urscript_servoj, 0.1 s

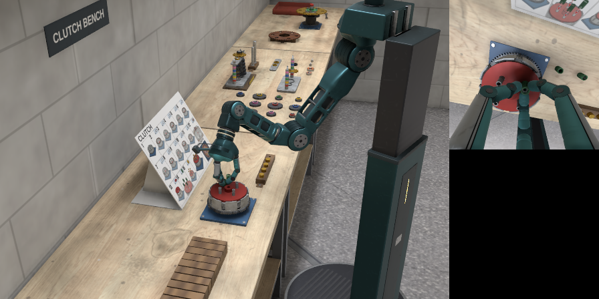R joints -60 31 97 25 -95 148, 283 445 955, 0 0 -100, 20 -98 0, 12, tips 0 -13 152, 14 8 152, -11 6 153. Torso joints 694. Base. Camera -763 1592 1905, 59 -65 -47, -75 -67 -2
servoj([-1.0462, 0.5396, 1.6883, 0.4416, -1.6576, 2.5873])
rq_move(235)
set_thumb([0.000, -0.013, 0.152])
set_index([0.014, 0.008, 0.152])
set_middle([-0.011, 0.006, 0.153])
set_torso([0.694])
set_base([0.000, 0.000, 0.0000])

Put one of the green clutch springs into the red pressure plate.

servoj([-1.0463, 0.5412, 1.6890, 0.4417, -1.6598, 2.5884])
rq_move(236)
set_thumb([0.000, -0.013, 0.151])
set_index([0.015, 0.008, 0.152])
set_middle([-0.012, 0.006, 0.153])
